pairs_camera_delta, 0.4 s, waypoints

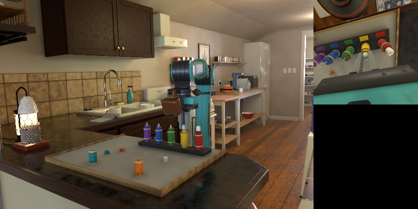R 112 88 1073, 4 99 12, 80 4 -60, 16. Camera 337, -4 -99 -12

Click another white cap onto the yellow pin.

position x=+0 y=-2 z=+0 rotation rx=+0.4 ry=-0.4 rz=+0.2 grip=+14
